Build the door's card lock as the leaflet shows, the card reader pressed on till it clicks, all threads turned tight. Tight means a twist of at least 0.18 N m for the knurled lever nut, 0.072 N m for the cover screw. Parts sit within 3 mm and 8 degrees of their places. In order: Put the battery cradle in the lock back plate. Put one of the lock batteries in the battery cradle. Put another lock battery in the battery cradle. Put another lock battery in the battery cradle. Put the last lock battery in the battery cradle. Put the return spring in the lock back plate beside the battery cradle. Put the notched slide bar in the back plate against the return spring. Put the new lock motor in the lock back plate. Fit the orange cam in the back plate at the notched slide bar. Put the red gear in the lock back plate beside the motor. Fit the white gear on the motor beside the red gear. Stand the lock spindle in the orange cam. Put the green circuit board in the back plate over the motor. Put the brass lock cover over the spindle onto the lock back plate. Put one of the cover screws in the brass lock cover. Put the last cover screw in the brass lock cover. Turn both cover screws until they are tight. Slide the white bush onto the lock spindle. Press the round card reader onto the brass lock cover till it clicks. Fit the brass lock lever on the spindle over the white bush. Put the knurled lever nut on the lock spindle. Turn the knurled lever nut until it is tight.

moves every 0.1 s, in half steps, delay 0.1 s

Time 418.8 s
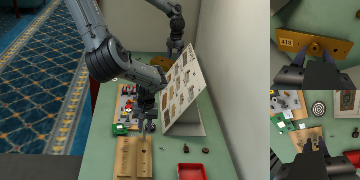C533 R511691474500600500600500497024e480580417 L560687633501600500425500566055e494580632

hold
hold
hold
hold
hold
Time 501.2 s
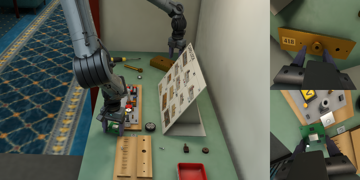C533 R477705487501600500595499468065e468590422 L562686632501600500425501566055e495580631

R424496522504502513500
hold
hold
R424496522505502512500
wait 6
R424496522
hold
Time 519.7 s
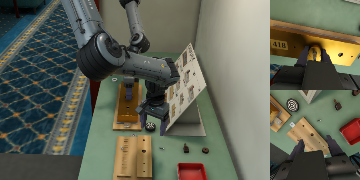C533 R518677460499600500585500448074e477573408 L494692540501600500497500400042e492591611

hold
L502500501499500502510
L502498501499500502504
L502498501500500500500
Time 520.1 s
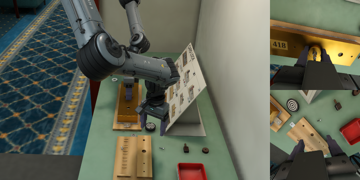C533 R518677460499600500585501448074e477573408 L494692540500600500497500400042e492591611

hold
hold
hold
L498500499
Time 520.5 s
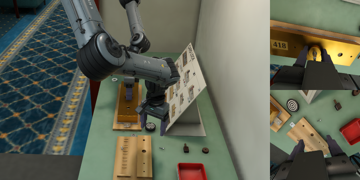C533 R518677460499600500585501448074e477573408 L494692540500600500497500400046e492591611

hold
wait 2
R504508500500514500460 L500482500
R510516503500528500460 L499462502
R517526506500544500460 L496444509
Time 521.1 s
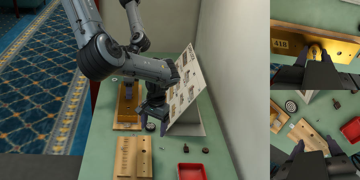C533 R518678460499600500581501442074e477574408 L494689539500600500497500400046e492591611

R520532505500556500460 L488436519e503490526
R521534506500560500465 L476444535e498486539
R522534504498562499500 L464460554
R521536506498564499500 L454484564
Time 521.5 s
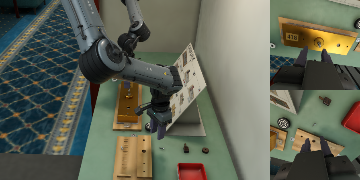C533 R523685461499600500550500414034e477579414 L490676545501600500497500400046e492589617

R521536506501564498500 L453504566
R522534504501562498500 L462508553
R522534504500562500500e505522534 L475506537
R524534505500560500500 L488504519
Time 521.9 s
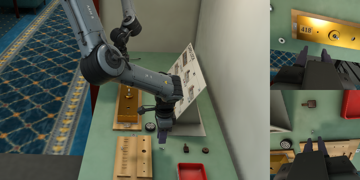C533 R528693463500600500504500400020e476585421 L481676558500600500497500400046e486585631

R524532505498558499500 L496502504499500502500
R516526504498546499500
R510518503500530500500
R505508498500516500500
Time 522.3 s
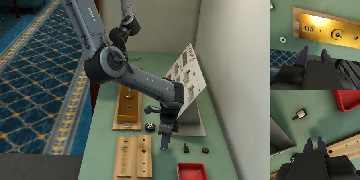C533 R532700464500600500465500406020e477590429 L480677559500600500497500400046e485584633

hold
R500500500
hold
R497500501
R486506506500496500500
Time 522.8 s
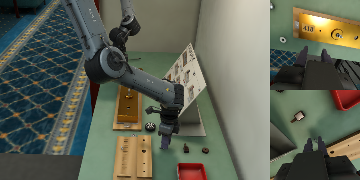C533 R532700464500600500461500408020e477590430 L480677559500600500497500400046e485584633

R472514511500492500500
R468520511500492500500
R473522509501492498500
R484522505
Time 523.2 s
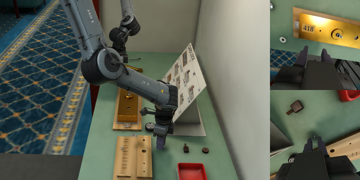C533 R527704466500600500466500406020e475591430 L480677559500600500497500400046e485584633

R492520503500498500500
hold
R502502501
R500502500500500500480
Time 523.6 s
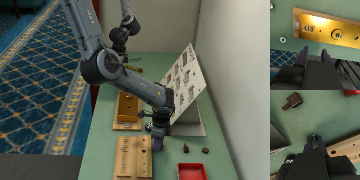C533 R525707466500600500467500406020e474592431 L480677559500600500497500400046e485584633

R500502500
hold
hold
hold
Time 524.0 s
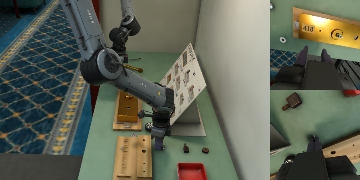C533 R525707466500600500467500406003e474592431 L480677559500600500497500400046e485584633

hold
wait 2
R499482502500498500500 L506494474490502493470
R496462504498494499500 L513488444479504487500e508490506
R486456511493474492500 L516482414469506482500e517486506
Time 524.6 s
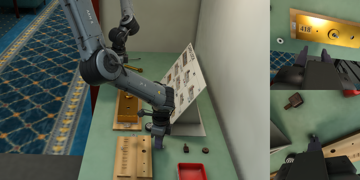C533 R525704467500600500469500405002e473592430 L481676555503600495496495400046e485584634

R476460521487452485500 L522476393458508477500e520488501
R468466529487442482500e496478460 L522474386454510477500e521494493
R469470531488438480500 L525470383452510476500e520502479
R471470530489438477500 L527468384452508476500e513510469
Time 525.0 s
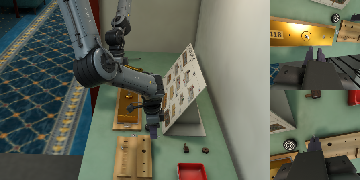C533 R520696472513599493504493400002e471588421 L485671532516592465487467407016e489582633

R468472533494438477500 L523470391454508477500e505518462
R469472536496438476500 L518476411462508481500e502520465
R470470537499438475500 L514480436473506487500e499516475
R468468538501438476500 L505488467485502495500e498508486
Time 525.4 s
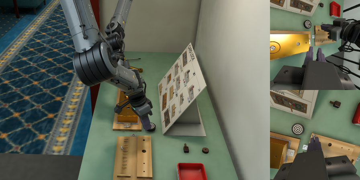C533 R512688480535594501552482416002e473579412 L490665509526573437474442423016e491587624

R466470537504438475500 L500498491494500499500
R467470539508438475500
R464468540512436477500 L500500500
R463468542513436478500
